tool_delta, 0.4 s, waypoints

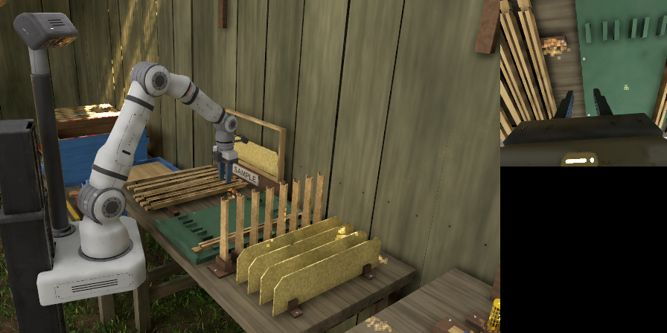R -78 618 1544, 0 100 0, 59 0 -81, 37. Base. Camera 748, 1 34 94, 100 -3 0

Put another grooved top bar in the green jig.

R519382470501500500500
